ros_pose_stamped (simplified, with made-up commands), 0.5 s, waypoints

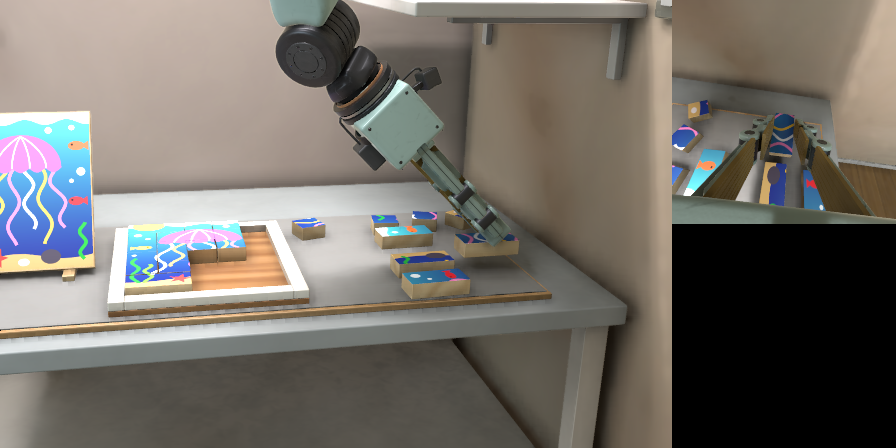R 713 -676 821, 1 -70 -72, -100 -2 0, 38. Base. Camera -298 -250 1164, 93 -20 -31, -20 -98 2
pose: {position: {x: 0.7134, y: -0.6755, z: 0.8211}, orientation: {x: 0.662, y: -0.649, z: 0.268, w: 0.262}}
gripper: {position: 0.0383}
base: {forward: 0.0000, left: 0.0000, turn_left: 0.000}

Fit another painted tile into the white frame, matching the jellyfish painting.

pose: {position: {x: 0.7317, y: -0.4876, z: 0.8600}, orientation: {x: 0.662, y: -0.649, z: 0.267, w: 0.263}}
gripper: {position: 0.0288}
base: {forward: -0.0001, left: 0.0000, turn_left: 0.000}
